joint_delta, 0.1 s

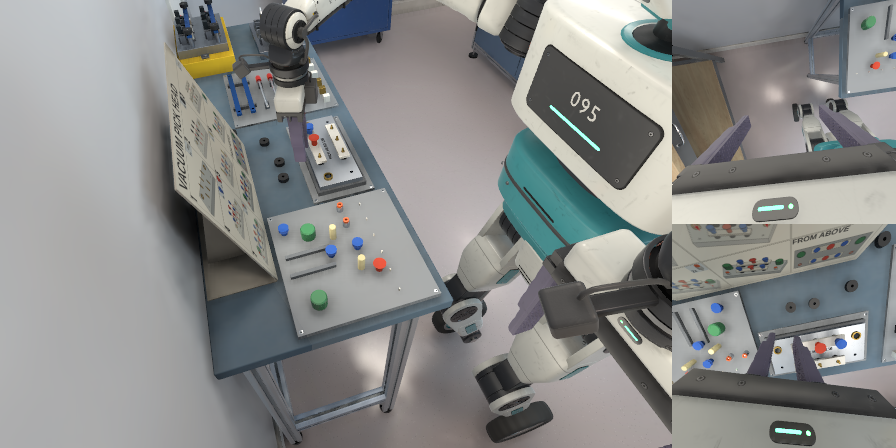R joints 108 59 -108 99 -82 86 -122, 465 -330 93, 0 0 -100, -35 -94 0, 33. L joints 143 61 -115 119 -58 99 -125, 340 275 250, 0 0 -100, 0 -100 0, 128. Torso joints 360. Base. Camera 568 323 653, -16 -60 -78, -95 30 -4

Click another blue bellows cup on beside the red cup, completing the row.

R479412513451511486537500 L500501500500500500500500 B500500500
